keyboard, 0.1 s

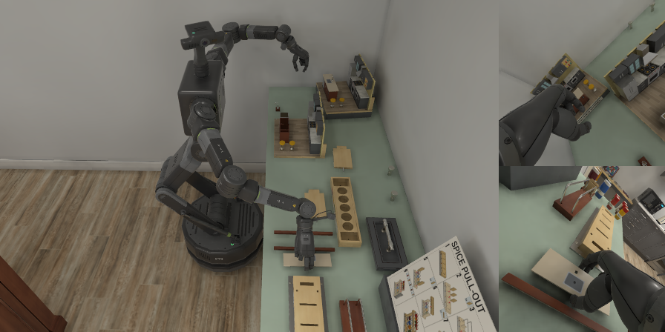R 186 1307 810, 0 100 1, -4 1 -100, 53, tips 15 14 124, 24 82 125, 6 82 125, -9 40 60, -21 39 54. L 247 1052 1853, 0 100 0, -98 0 22, 11, tips 15 -28 124, 15 -65 125, 6 -43 75, -10 -40 66, -22 -39 60. Base. Camera 2124, -2 69 72, 100 3 0

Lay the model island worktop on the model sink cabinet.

R> r1 w1 x14 ring -1 1 -1 little 0 1 -2
